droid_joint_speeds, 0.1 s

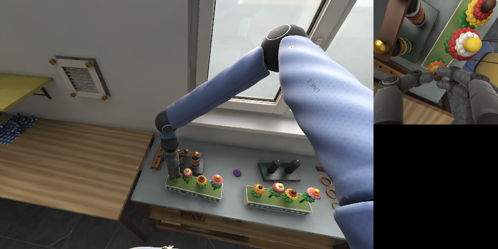R joints 98 -3 -125 110 -54 -4 -6, 529 158 899, 0 0 -100, -90 -43 0, 4, tips 0 -15 158, 15 10 160, -15 12 160. Torso joints 849. Base. Head 10 45. Camera 138 13 1666, 69 12 -71, 17 -99 0

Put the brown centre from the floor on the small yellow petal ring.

[-0.02, 0.00, -0.02, -0.01, 0.01, -0.01, -0.02, 1.00, 0.000, 0.000, 0.000, 0.000, 0.000, 0.000, 0.000, 0.000, 0.000, 0.000, 0.000, 0.000, 0.00, 0.00, 0.00]
